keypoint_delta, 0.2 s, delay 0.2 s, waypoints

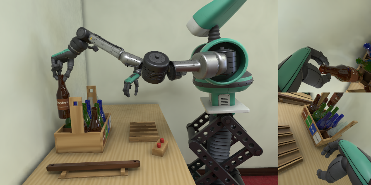R -50 264 1152, 0 100 0, -80 0 -60, 42, tips 15 18 124, 24 75 125, 6 75 125, -10 40 66, -22 39 59. L -350 109 814, -19 96 -21, 91 9 -40, 20, tips 15 -29 124, 25 -64 125, 7 -63 125, -10 -43 56, -22 -42 51. Base. Camera 1238, 0 21 98, 100 1 0

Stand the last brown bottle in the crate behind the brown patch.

R501500500495500498503500503t501500500i500500500m500500500r500500500l501500500 L500524499486498506512501495t502478492i497513496m499510496r500501501l501501501 B500500500
